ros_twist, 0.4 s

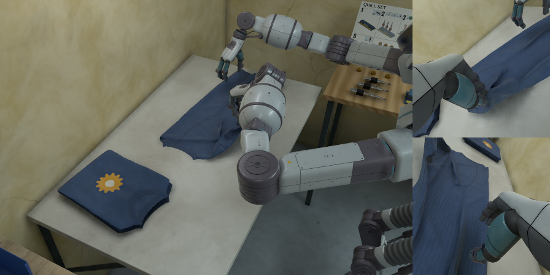R 904 -351 903, -3 -8 -100, 41 91 -8, 74, tips 21 10 153, 29 105 155, 6 105 155. L 710 3 972, 0 1 -100, -99 16 0, 0, tips 21 -48 155, 30 -65 156, 6 -62 155. Base. Camera 253 1228 1989, 34 -67 -66, -90 -44 -1

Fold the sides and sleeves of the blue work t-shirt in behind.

right_twist: {linear: {x: 0.000, y: 0.000, z: 0.000}, angular: {x: 0.00, y: 0.00, z: 0.00}}
right_gripper: {position: 0.075}
right_thumb: {thumb_x: 0.000, thumb_y: 0.000, thumb_z: 0.000}
right_index: {index_x: 0.000, index_y: 0.000, index_z: 0.000}
right_middle: {middle_x: 0.000, middle_y: 0.000, middle_z: 0.000}
left_twist: {linear: {x: -0.003, y: -0.036, z: 0.012}, angular: {x: 0.00, y: 0.00, z: 0.00}}
left_gripper: {position: 0.000}
left_thumb: {thumb_x: 0.000, thumb_y: 0.000, thumb_z: 0.000}
left_index: {index_x: 0.000, index_y: 0.000, index_z: 0.000}
left_middle: {middle_x: 0.000, middle_y: 0.000, middle_z: 0.000}
cmd_vel: {linear: {x: 0.000, y: 0.000}, angular: {z: 0.000}}
